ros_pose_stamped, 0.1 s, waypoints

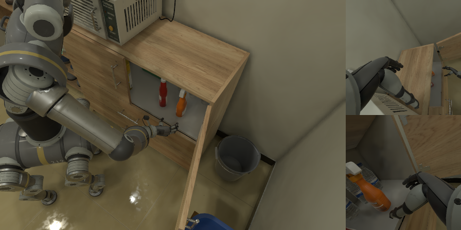R 663 -62 592, 51 76 -40, 83 -56 0, 71, tips 13 -3 105, 18 81 105, 3 81 105, -11 82 102, -23 79 90. L 494 108 1180, 0 0 -100, -100 0 0, 81, tips 13 10 103, 18 -89 104, 3 -90 105, -11 -90 102, -24 -88 86. Camera 489 -702 1581, 16 56 -81, 98 -20 6
right_pose: {position: {x: 0.6627, y: -0.0616, z: 0.5916}, orientation: {x: -0.736, y: -0.394, z: -0.485, w: 0.259}}
right_gripper: {position: 0.0711}
right_thumb: {thumb_x: 0.0127, thumb_y: -0.0028, thumb_z: 0.1046}
right_index: {index_x: 0.0175, index_y: 0.0809, index_z: 0.1052}
right_middle: {middle_x: 0.0031, middle_y: 0.0811, middle_z: 0.1054}
right_ring: {ring_x: -0.0107, ring_y: 0.0817, ring_z: 0.1023}
right_little: {little_x: -0.0232, little_y: 0.0793, little_z: 0.0901}
left_pose: {position: {x: 0.4941, y: 0.1081, z: 1.1803}, orientation: {x: 0.708, y: -0.707, z: 0.000, w: 0.001}}
left_gripper: {position: 0.0806}
left_thumb: {thumb_x: 0.0126, thumb_y: 0.0103, thumb_z: 0.1033}
left_index: {index_x: 0.0177, index_y: -0.0890, index_z: 0.1043}
left_middle: {middle_x: 0.0033, middle_y: -0.0895, middle_z: 0.1053}
left_ring: {ring_x: -0.0105, ring_y: -0.0901, ring_z: 0.1021}
left_little: {little_x: -0.0236, little_y: -0.0879, little_z: 0.0857}

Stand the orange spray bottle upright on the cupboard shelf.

right_pose: {position: {x: 0.6542, y: -0.0680, z: 0.5945}, orientation: {x: -0.736, y: -0.391, z: -0.488, w: 0.258}}
right_gripper: {position: 0.0725}
right_thumb: {thumb_x: 0.0129, thumb_y: -0.0020, thumb_z: 0.1042}
right_index: {index_x: 0.0175, index_y: 0.0818, index_z: 0.1051}
right_middle: {middle_x: 0.0031, middle_y: 0.0813, middle_z: 0.1047}
right_ring: {ring_x: -0.0108, ring_y: 0.0820, ring_z: 0.1023}
right_little: {little_x: -0.0239, little_y: 0.0817, little_z: 0.0892}
left_pose: {position: {x: 0.4942, y: 0.1081, z: 1.1803}, orientation: {x: 0.708, y: -0.707, z: 0.000, w: 0.000}}
